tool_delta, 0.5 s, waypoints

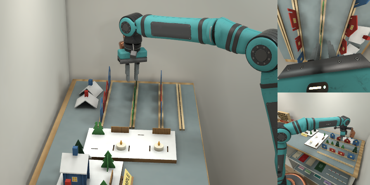R -14 764 1718, 0 100 0, -96 0 -29, 23. Base. Camera 893, 1 44 90, 100 -2 0

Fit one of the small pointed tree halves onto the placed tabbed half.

R473478529501500535500 B500500500
